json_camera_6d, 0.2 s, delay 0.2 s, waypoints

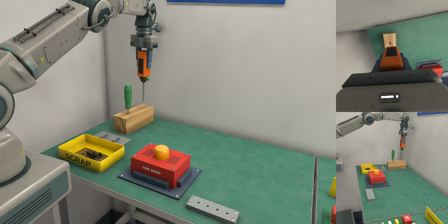R -102 -202 1140, -4 93 35, 83 22 -51, 42. Base. Camera 486, 4 -94 -35
{"arm": {"position": [-0.102, -0.202, 1.140], "rotation": [0.553, -0.277, 0.786, 0.833, 0.225, -0.506], "gripper": 0.042}, "base": [0.000, 0.000, 0.000]}

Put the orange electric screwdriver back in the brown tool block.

{"arm": {"position": [-0.111, -0.192, 1.150], "rotation": [0.554, -0.278, 0.785, 0.832, 0.226, -0.507], "gripper": 0.031}, "base": [0.000, 0.000, 0.000]}
